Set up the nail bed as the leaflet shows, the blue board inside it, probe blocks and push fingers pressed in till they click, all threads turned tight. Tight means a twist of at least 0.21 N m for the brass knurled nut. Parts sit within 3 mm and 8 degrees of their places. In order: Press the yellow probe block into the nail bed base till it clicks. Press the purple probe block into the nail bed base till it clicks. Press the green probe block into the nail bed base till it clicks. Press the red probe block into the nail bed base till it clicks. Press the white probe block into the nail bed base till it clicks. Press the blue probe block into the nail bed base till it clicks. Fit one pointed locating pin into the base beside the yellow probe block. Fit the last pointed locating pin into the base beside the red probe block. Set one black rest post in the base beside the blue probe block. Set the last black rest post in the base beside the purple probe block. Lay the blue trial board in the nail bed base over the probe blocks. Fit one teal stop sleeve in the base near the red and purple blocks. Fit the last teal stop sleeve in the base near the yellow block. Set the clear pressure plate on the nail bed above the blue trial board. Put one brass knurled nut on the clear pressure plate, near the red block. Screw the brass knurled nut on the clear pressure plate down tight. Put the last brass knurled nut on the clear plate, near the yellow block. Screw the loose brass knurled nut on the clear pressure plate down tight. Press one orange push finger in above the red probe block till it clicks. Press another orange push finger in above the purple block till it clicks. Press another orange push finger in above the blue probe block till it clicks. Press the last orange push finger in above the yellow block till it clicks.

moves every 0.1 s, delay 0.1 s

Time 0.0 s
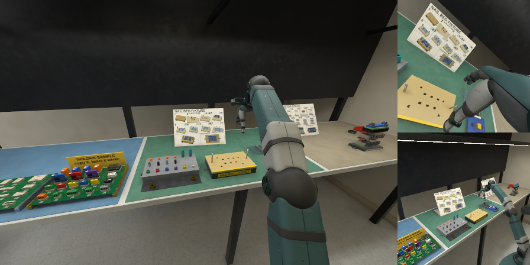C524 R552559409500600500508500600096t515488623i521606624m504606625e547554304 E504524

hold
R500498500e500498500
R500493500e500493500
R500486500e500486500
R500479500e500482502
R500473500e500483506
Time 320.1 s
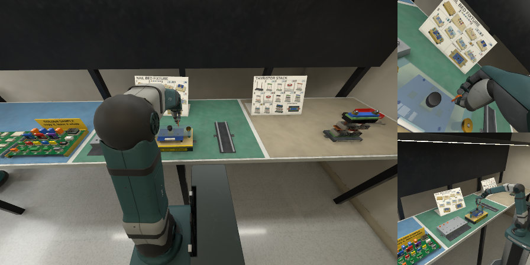C543 R465618408500600500502500600005t515535624i521556625m504554626e467533297 E408543

R500504500
hold
hold
hold
hold
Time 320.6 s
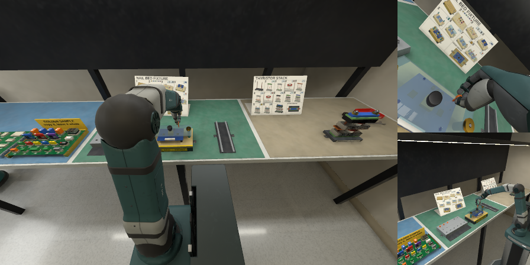C543 R466620408500600500502500600005t515535624i521556625m504554626e467534298 E408543

hold
R500505500t500509497i499495498m500496498
R501510501t500513495i499492497m500494497
R502512502t500514495
R502513502t501507498
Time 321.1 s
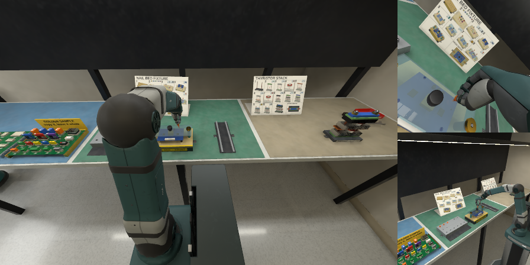C543 R466622408500600500502500600000t515542622i520552624m504551624e467534299 E408543

R501513502t501501500i500499500m500499500
R501512501t501501500i500498499
R500513500t501503500
R500515501500500500500t501500501i500499500
hold
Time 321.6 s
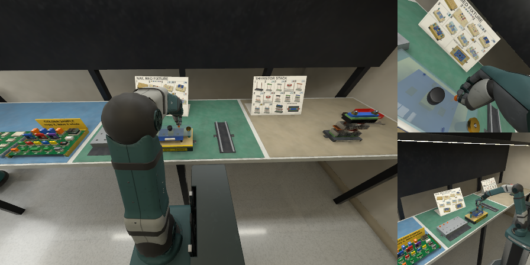C543 R466625410500600501503499600000t515542622i521553624m504551624e467535302 E408543

hold
R499512501
R499510501
R499507501
R499505501
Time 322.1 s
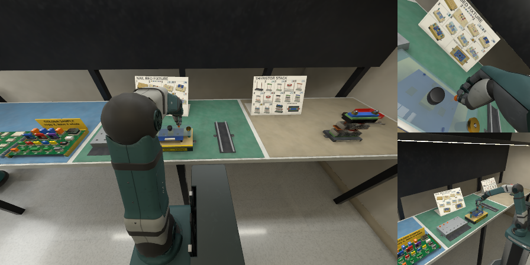C543 R466625409500600501503499600000t515543622i521553625m504551625e467534301 E408543

Rm500499500
hold
hold
R500500501
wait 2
Ri500498499
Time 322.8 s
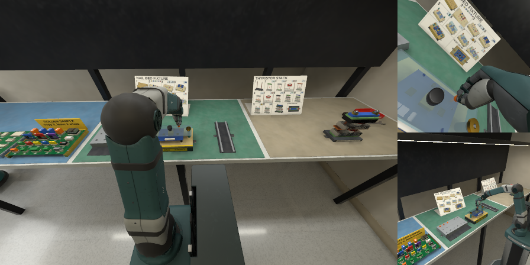C543 R466625409500600500503500600000t515541623i521553625m504550625e467534300 E408543

Rt501502499m500499499
Rt501500500i500500499m500502500
Rt501494501i500507501m500509501
Rt500488501i500512501m500513500
Rt500487501i500512501m500513500
hold
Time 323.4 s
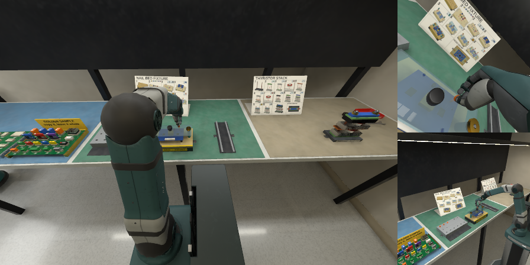C543 R466625409500600500503500600007t515536624i521559625m504558625e467534301 E408543

hold
hold
hold
R499494500
R497486500
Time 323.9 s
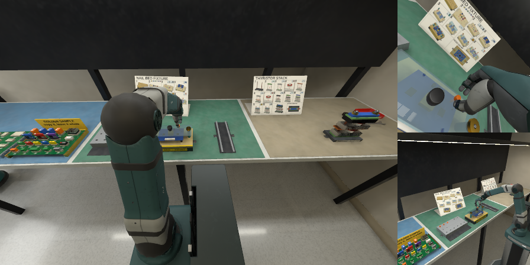C543 R466625409500600500503500600024t515528624i521566625m504566625e467534301 E408543

R485479502500497500500
R469477505500493500500
R454482507500491500500
R447489508500490500500
R443495509500489500500
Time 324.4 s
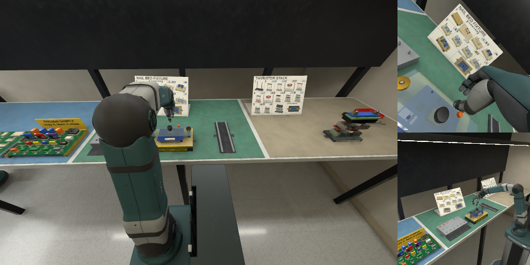C543 R453615411500600500493500600024t515527624i521566625m504566625e465534299 E408543

R441498509500489500500
R441500509500489500500
R441500508500490500500
R441500508500490501500
R441501508500491501500
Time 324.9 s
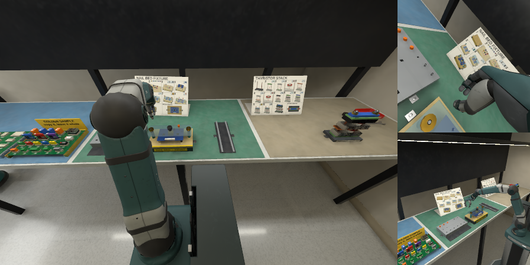C543 R424615416501600500474501596024t515527624i521566625m504566625e458537306 E408543

R441501508500491501500
R441501508500491500500
R441503508501491500500
R442505508501492501500
R442508508501492501500
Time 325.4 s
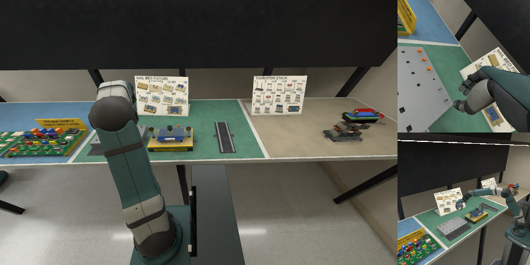C543 R395615421501600500458501591024t515527624i521566625m504566625e447544316 E408543

R443511508500492500500
R445516508500493500500
R448522507501494501500
R456531506501495501500
R465539505501496501500
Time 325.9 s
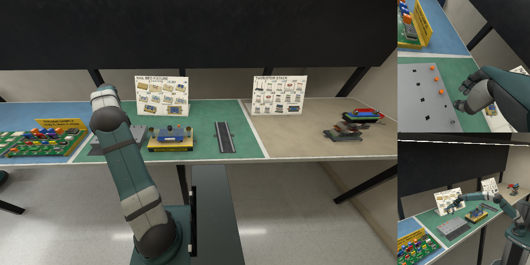C543 R368623425501600500447501585024t515527624i521566625m504566625e433558327 E408543

R478542503
R490539501
R498530499
R500522499
R500512500
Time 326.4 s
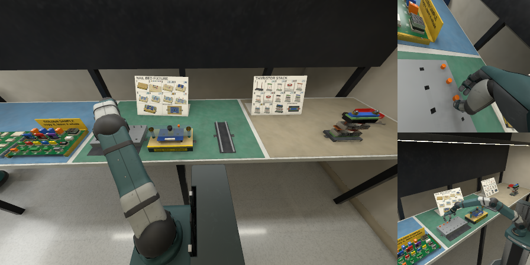C543 R360642426500600500445500584024t515527624i521566625m504566625e427569332 E408543

R500505500
hold
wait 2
R499500499
R499501499
R499501499
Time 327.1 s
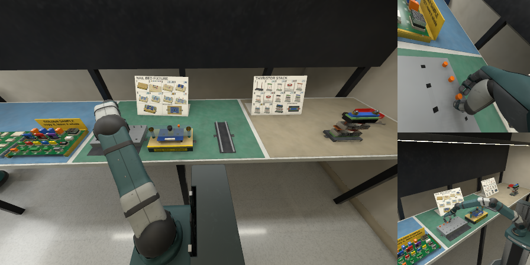C543 R360644426500600500445500584024t515527624i521566625m504566625e426569333 E408543

hold
hold
Rt500504500i500495500m500496500
hold
Rt500504500i500495500m500496500
Rt500503500i500495500m500496500
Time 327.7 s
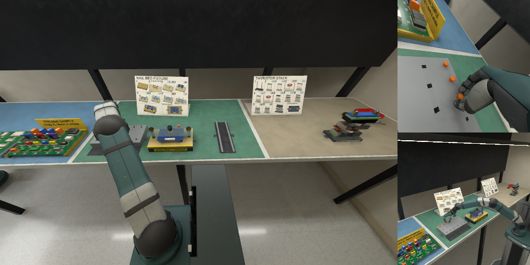C543 R360644426500600500445500583018t515530624i521563625m504563625e426569333 E408543

Rt500503500i500495500m500496500
Rt500503500i500495500m500496500
Rt500503500i500495500m500496500
Rt500501500i500499499m500496500
Rt500499500i500500499m500495500
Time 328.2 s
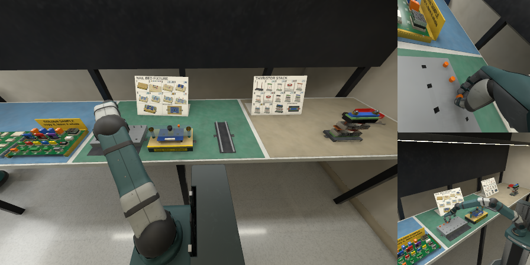C543 R360644426500600500445500583008t515534624i521557626m504557625e426569333 E408543

Rt500502500i500496499m500500499
Rt500507498i500494499m500500499
hold
R500498500m500499500
R500489500
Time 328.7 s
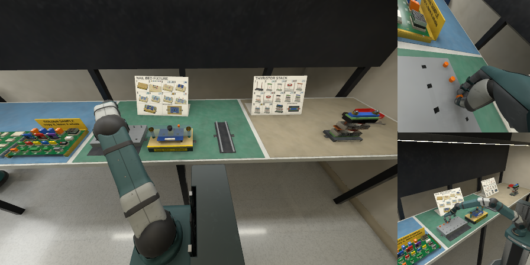C543 R360644426500600500445500583006t515535624i521555626m504557625e426569333 E408543

R500477500m500498499
R502462499t501505499
R504451498
R512448496
R521450493500502500500
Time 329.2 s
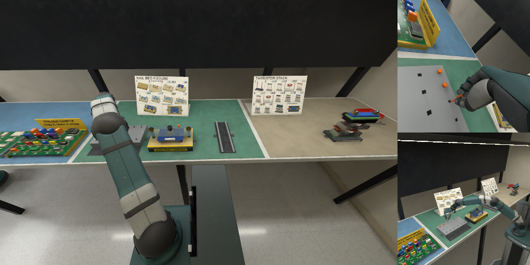C543 R360631426500600500445500584006t515535624i521555626m504556625e428565330 E408543

R533458490499504500500t501506498
R542465488499505500500
R547473486500505499500t501507498i499495498m501498499
R551480485500506499500i499494498m501497499
R553486484499507499500t501507498
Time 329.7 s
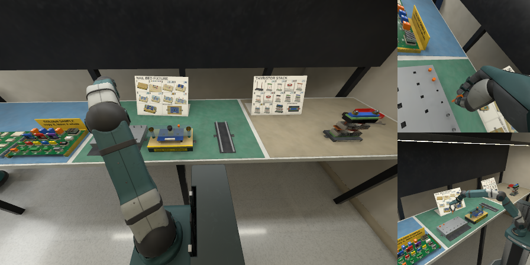C543 R377610420500600501451499587006t515535624i521555626m504556625e439550320 E408543

R555491484499507500500
R555495484500507499500
R556497484500508499500
R556498484499508500500
R556500484499509500500
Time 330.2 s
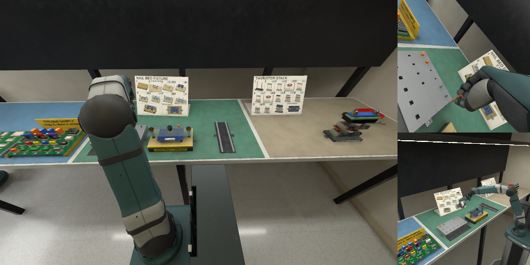C543 R404605412500600501462499592006t515535624i521554626m504556625e453538306 E408543

R556500484499509499500
R557500484499510499500
R557500484499510499500
R557501484500511499500
R558501484500511499500
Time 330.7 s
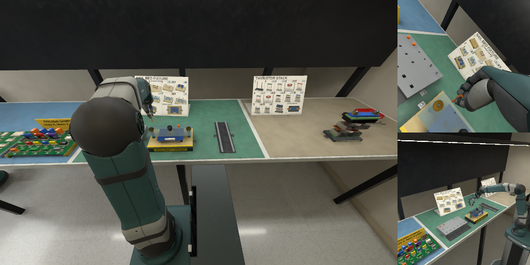C543 R432605403499600500478500598006t515535624i521554626m504556625e462532292 E408543

R558503484500512499500
R556507485499512499500
R552512486499511499500
R541518490500509499500
R530523493500506499500
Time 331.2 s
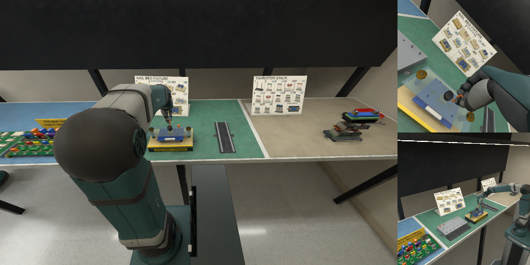C543 R459608395499600500498500600006t515535624i521554626m504556625e466530281 E408543

R517523497t502508498i500495498
R507518499
R503510500500501500500
hold
hold
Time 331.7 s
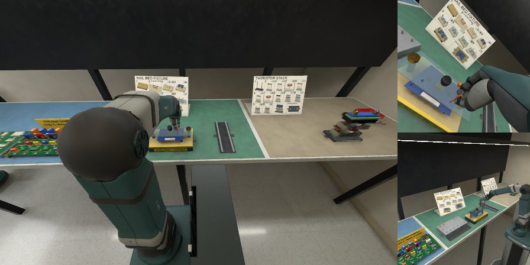C543 R466617393500600500503500600005t516535624i521555625m504556625e467530282 E408543

hold
hold
R500500501
R500501501
R500503501
R500504500
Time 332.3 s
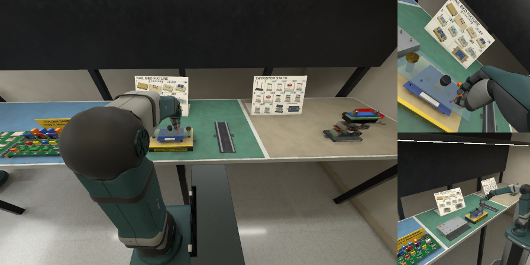C543 R467618393500600500504500600005t516535624i521555625m504556625e467530283 E408543

R500504500
R500504500
R500504500
R500504500
hold
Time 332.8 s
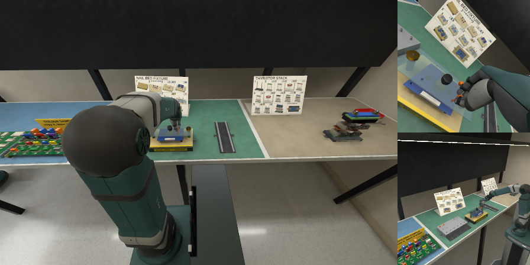C543 R467620393500600500504500600005t516535624i521555625m504556625e467531283 E408543

R500501500
hold
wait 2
R499505500t502512496i499492497m500495498
R499510500t503519493i499488495m500493497
R500514500
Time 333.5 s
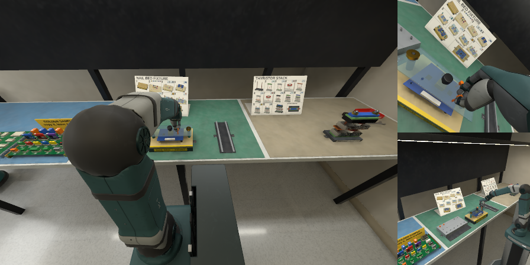C543 R467621393500600500504500600005t516535624i521555625m504556625e467531284 E408543

R500513500i499488495
R500513500
R500513500t502518493
R500512500
R500511500
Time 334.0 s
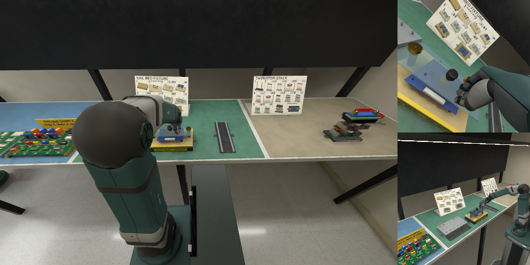C543 R466627393500600500504500600003t517537624i522553625m504555625e467531287 E408543

R500511500
Rt500518493i498488495m500495498
R500507500
R500504500
R501502500
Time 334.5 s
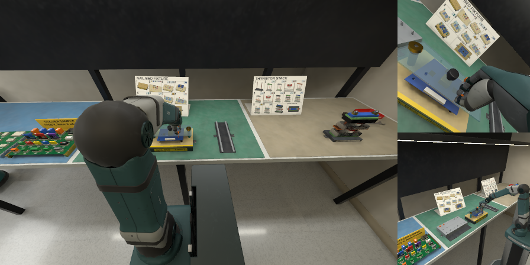C543 R466628394500600501503499600002t517537623i521552625m503555624e467531288 E408543

R501500500
hold
hold
R500500500
hold
hold
R501500500
R500500500
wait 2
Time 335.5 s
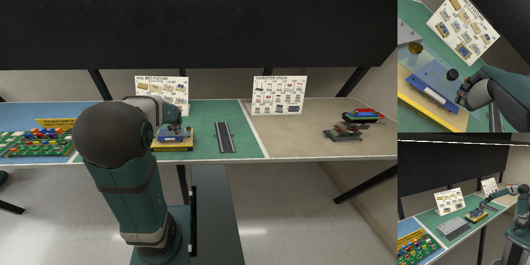C543 R466627393500600500503500600002t516537623i521553625m503555625e467531287 E408543

hold
Rt501517494i499489495
Rt500508498i499495498m501497499
Rt500499500i500501500m500501500
Rt500498500i500502500m500502500
Rt500496500i500504500m500504500
Rt499492500i500512500m500510500
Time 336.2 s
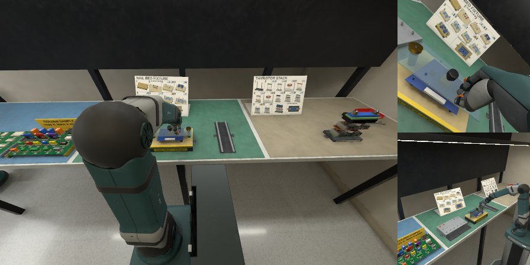C543 R466627393500600500503500600007t516534624i521555625m503557625e467531287 E408543

Rt499491500i500513500m500510500
Rt499496500i500508500m500506500
hold
R500493500m501500500
R499483500i500499500
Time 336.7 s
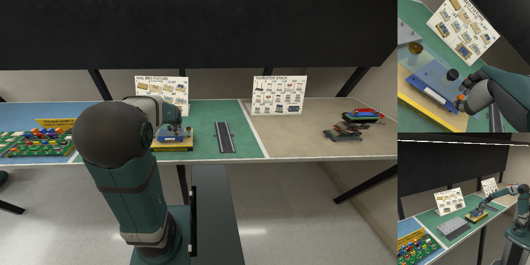C543 R466627393500600500503500600025t515527624i521567625m503567625e467531287 E408543

R489474503500497500500
R473472508500493500500
R458479512500490500500
R448490515500488500500
R443497516500488500500
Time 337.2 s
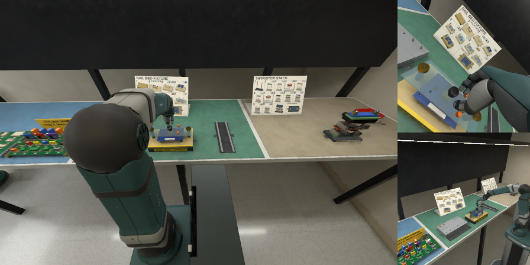C543 R454616396500600500493500600024t515527624i521566625m504567625e466531285 E408543

R441500515500488500500
R440501515500489501500
R440501515500489501500
R440501515500489501500
R440501515500490501500
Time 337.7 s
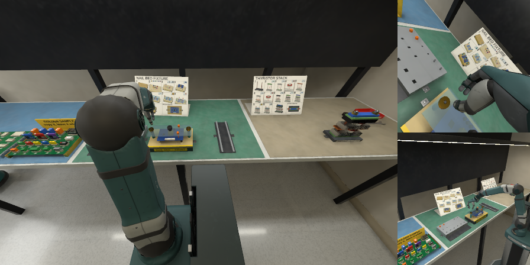C543 R426616405501600499473501596024t515527624i521566625m504567625e460533296 E408543

R440500514501491501500
R440501514501491501500
R440501515501491500500
R440501515500492500500
R441502515500492501500
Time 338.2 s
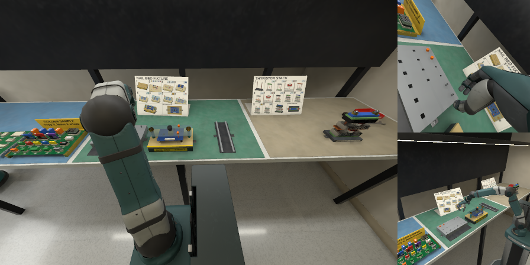C543 R396616413501600500457501590024t515527624i521566625m504567625e450540310 E408543

R441504514501493501500
R442507514501493501500
R442510515500493501500
R443515515500494501500
R446520514501494501500
